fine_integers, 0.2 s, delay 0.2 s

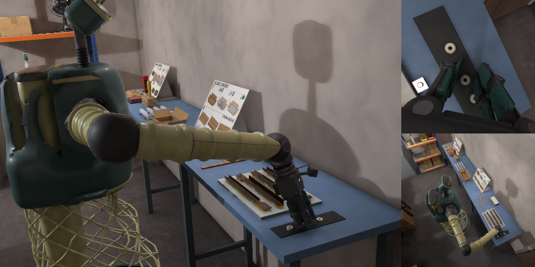R 694 -586 30, 31 -18 -93, -50 -86 0, 33. Base. Camera 273 -1576 619, 13 95 -28, 99 -15 -7
69413,-58618,3049,28950,-7811,5380,3294,0,0,0

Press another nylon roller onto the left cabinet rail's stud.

69444,-58554,3014,28958,-7812,5415,0,8,0,5
